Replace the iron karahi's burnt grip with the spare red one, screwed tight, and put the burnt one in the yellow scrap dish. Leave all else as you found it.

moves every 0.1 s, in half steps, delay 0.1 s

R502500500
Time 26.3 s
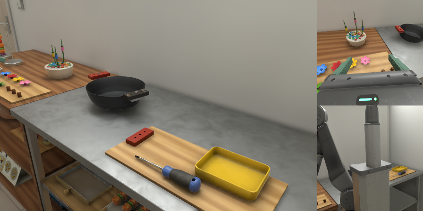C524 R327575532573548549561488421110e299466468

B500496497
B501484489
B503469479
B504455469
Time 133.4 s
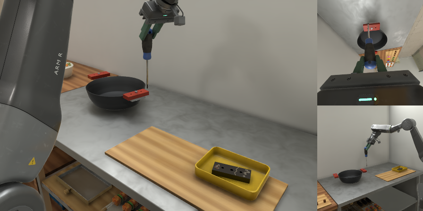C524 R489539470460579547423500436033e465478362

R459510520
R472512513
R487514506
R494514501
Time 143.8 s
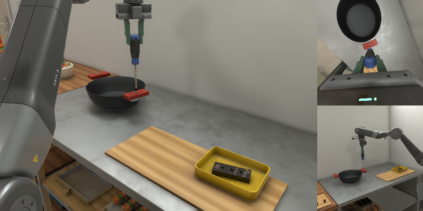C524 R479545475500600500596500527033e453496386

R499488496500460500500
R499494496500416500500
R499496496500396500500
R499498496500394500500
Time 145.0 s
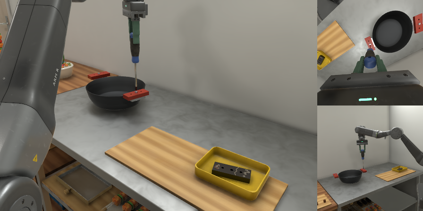C524 R479544474500600500454500589033e453495385

R502500498500394500500
R502498498500392500500
R501498496500392500500
R500500498500394500500
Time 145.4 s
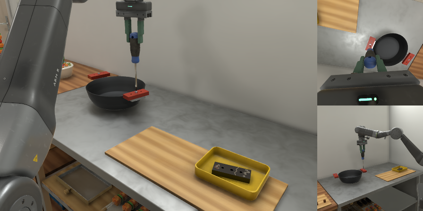C524 R480544474500600500405500530033e453495386

R502498498500394500500
R502496498500394500500
R502498498500394500500
R502498498500394500500
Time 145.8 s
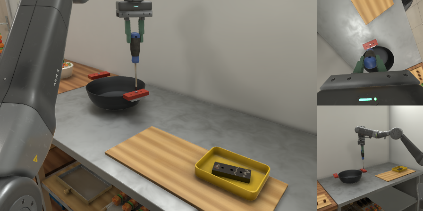C524 R480544474500600500411500454033e453495386

R500498498500392500500
R500498500500392500500
R500498500500394500500
R500500500500402500500
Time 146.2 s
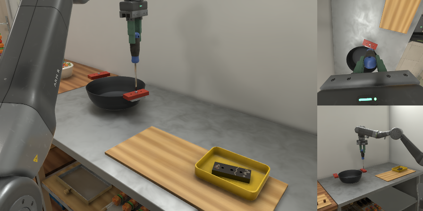C524 R480544474500600500470500405033e453496386

R500506498502436500500
R501512496
R501506496
R502502498500500500500
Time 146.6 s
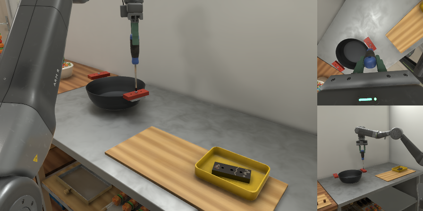C524 R480545475500600500517500401033e453495386

hold
hold
R500502498500544500500
R501502496500588500500
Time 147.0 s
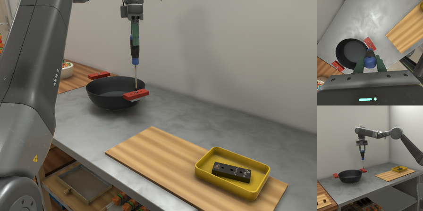C524 R480545475500600500517500402033e453495386

R501502496500606500500
R499502496500608500500
R499502496500608500500
R499502496500608500500
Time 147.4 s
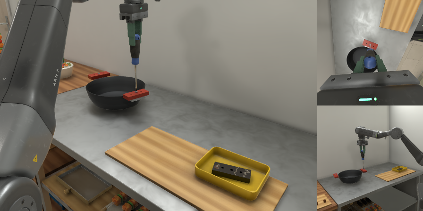C524 R480545474500600500459501409033e453495386

R499502496500608500500
R500502498500608500500
R500502498500608500500
R500502498500608500500
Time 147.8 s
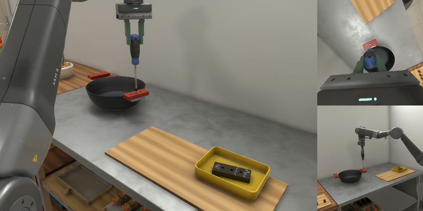C524 R480546474500600500404500474033e453495385

R500502498500608500500
R500502498500608500500
R500502498500608500500
R500502498500608500500
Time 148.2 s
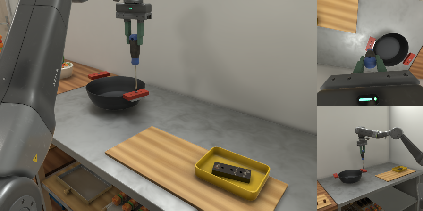C524 R479546474500600500413500550033e453495386

R500502498500608500500
R500502498500608500500
R500502498500608500500
R500502498500608500500
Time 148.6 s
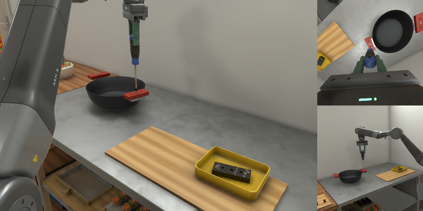C524 R479546474500600500474500597033e453495386

R500502498500608500500
R502502500500608500500
R502502500500608500500
R502502500500610500500
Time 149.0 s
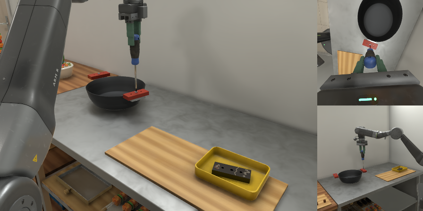C524 R479546475500600500550500587033e453495386

R502502498500608500500
R502500498500600500500
R502494498500564500500
R500488498500518500500
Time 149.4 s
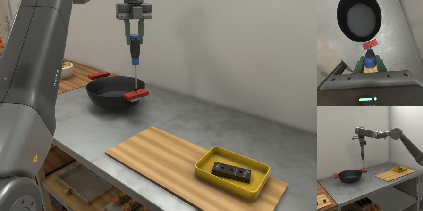C524 R479546475500600500596500528033e453496386

R499488496500462500500
R499494496500418500500
R499498496500398500500
R499498496500394500500
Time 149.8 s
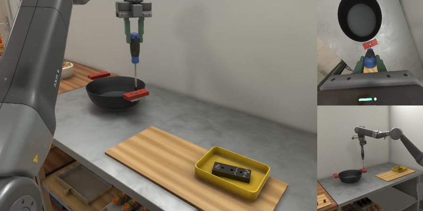C524 R479544475500600500589500546033e453496386

R499498496500392500500
R499498496500394500500
R499498496500394500500
R501498496500394500500
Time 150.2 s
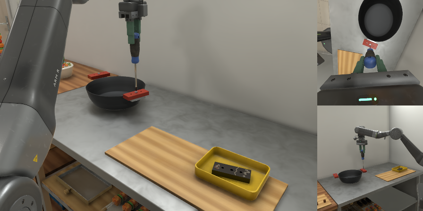C524 R479544475500600500530500595033e453496386

R501498496500394500500
R501498496500394500500
R501498496500392500500
R501498496500392500500
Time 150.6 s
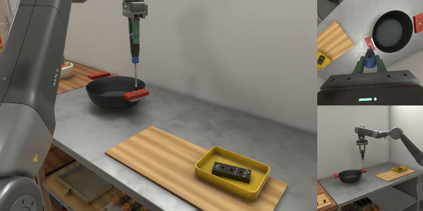C524 R479544474500600500463500593033e453495386

R501498496500394500500
R502498498500394500500
R504498497500394500500
R502498498500394500500
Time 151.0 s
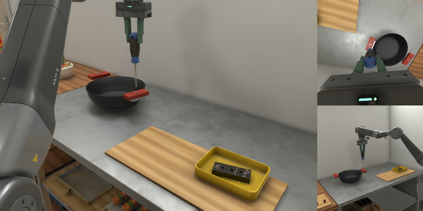C524 R479544474500600500405500530033e453495385

R502498498500394500500
R502498498500392500500
R502500498500392500500
R500498498500394500500
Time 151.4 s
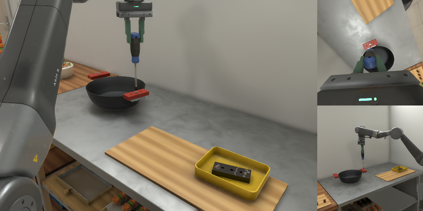C524 R480544474500600500411500454033e453495386

R500498498500394500500
R500498500500394500500
R502498500502394500500
R500500500502400500500
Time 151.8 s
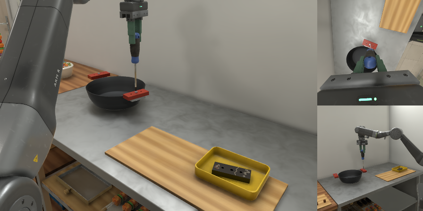C524 R480544475500600500469500405033e453496386

R500504498500436500500
R500510498500476500500
R502508498
hold
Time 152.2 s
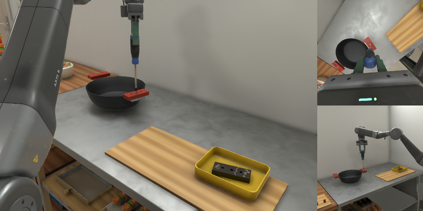C524 R480545475500600500517500401033e453496386

hold
hold
R499502496500544500500
R499502496500588500500
